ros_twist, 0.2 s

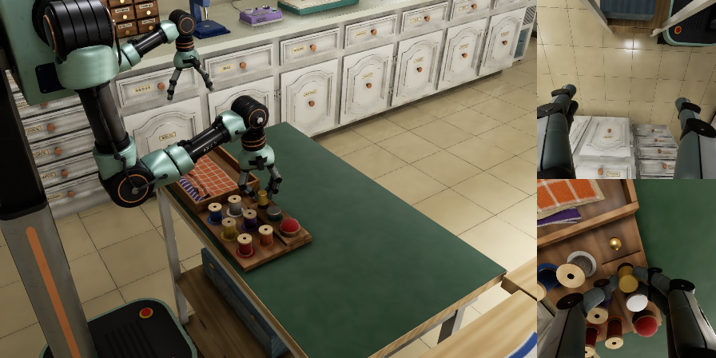R 424 -254 67, 9 -2 -100, 96 -26 9, 17, tips 0 -18 146, 12 16 146, -12 18 147. L 505 338 118, 0 0 -100, -100 0 0, 126, tips 0 75 145, 12 -74 147, -12 -74 146. Base. Camera -117 -1169 827, 44 71 -56, 84 -54 -2

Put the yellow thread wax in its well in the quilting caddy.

right_twist: {linear: {x: 0.000, y: -0.001, z: -0.025}, angular: {x: 0.00, y: 0.00, z: 0.00}}
right_gripper: {position: 0.002}
right_thumb: {thumb_x: 0.000, thumb_y: 0.000, thumb_z: 0.000}
right_index: {index_x: 0.000, index_y: 0.000, index_z: 0.000}
right_middle: {middle_x: 0.000, middle_y: 0.000, middle_z: 0.000}
left_twist: {linear: {x: 0.000, y: 0.000, z: 0.000}, angular: {x: 0.00, y: 0.00, z: 0.00}}
left_gripper: {position: 0.126}
left_thumb: {thumb_x: 0.000, thumb_y: 0.000, thumb_z: 0.000}
left_index: {index_x: 0.000, index_y: 0.000, index_z: 0.000}
left_middle: {middle_x: 0.000, middle_y: 0.000, middle_z: 0.000}
cmd_vel: {linear: {x: 0.000, y: 0.000}, angular: {z: 0.00}}
